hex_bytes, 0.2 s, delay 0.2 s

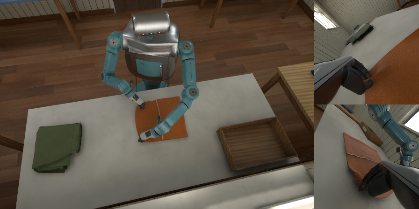R -91 1188 582, 8 100 -6, 82 -10 -57, 0, tips 17 42 123, 21 58 125, 5 57 124. L -48 1193 334, -6 100 -2, 95 6 31, 5, tips 16 -41 121, 21 -59 124, 4 -63 124. Base. Camera 1208, 2 89 45, 100 -3 0

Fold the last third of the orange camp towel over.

800800800800800800FFF8008008008008008008008008008028137FB8217FB804D038007ED80180080F806800800800800800800
